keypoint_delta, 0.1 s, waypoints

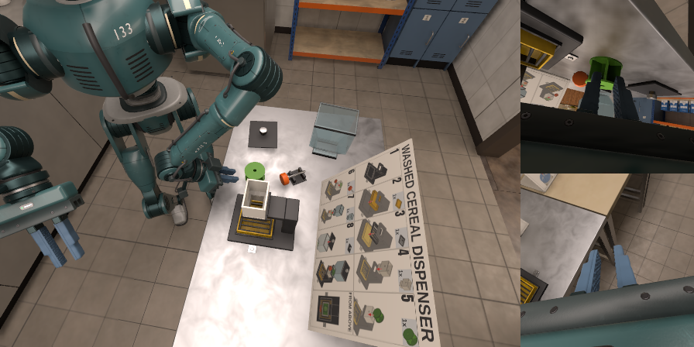R -344 450 98, 33 67 -67, -90 0 -44, 20. L -86 650 380, 67 70 27, -37 -1 93, 18. Base. Camera 708, 0 86 51, 100 0 0

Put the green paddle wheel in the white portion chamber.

R501499499499501501499501501 L510509503498499502498500502 B500500500
